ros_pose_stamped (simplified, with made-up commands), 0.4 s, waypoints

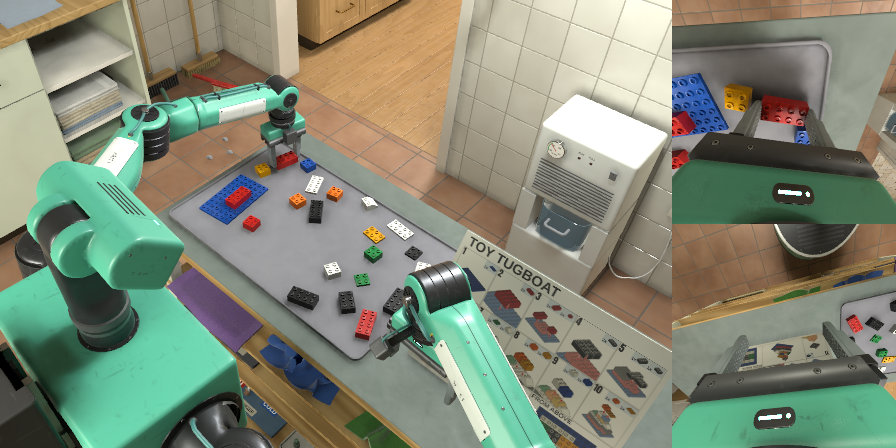R 406 -276 255, 0 0 -100, 0 100 0, 110. L 756 482 32, 0 0 -100, 99 -17 0, 63. Base. Camera -74 -566 1158, 49 50 -72, 72 -69 1
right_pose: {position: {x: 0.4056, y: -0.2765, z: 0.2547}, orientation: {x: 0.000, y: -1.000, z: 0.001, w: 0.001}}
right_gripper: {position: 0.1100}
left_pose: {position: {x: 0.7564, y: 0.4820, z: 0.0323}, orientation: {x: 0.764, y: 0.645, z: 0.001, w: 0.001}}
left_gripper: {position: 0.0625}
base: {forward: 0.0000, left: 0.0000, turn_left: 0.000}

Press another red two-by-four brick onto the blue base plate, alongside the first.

right_pose: {position: {x: 0.4053, y: -0.2766, z: 0.2548}, orientation: {x: 0.000, y: -1.000, z: 0.001, w: 0.001}}
left_pose: {position: {x: 0.7172, y: 0.4841, z: 0.0658}, orientation: {x: 0.740, y: 0.673, z: -0.002, w: 0.002}}
left_gripper: {position: 0.0505}
base: {forward: -0.0002, left: 0.0000, turn_left: 0.000}
